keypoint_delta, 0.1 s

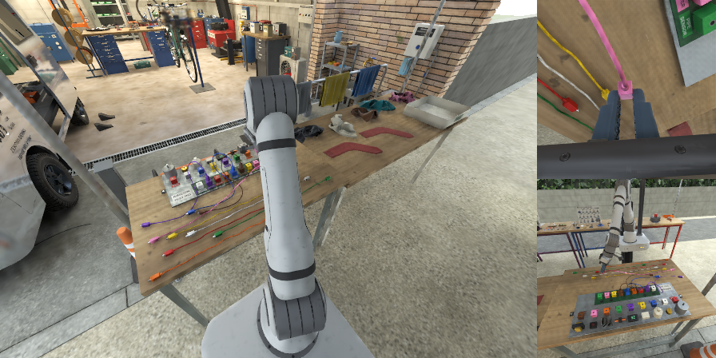R 17 587 716, 31 91 26, -20 -21 96, 13. Base. Camera 708, 0 70 72, 100 0 0

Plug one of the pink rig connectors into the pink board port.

R507478519463509504473513481 B500500500
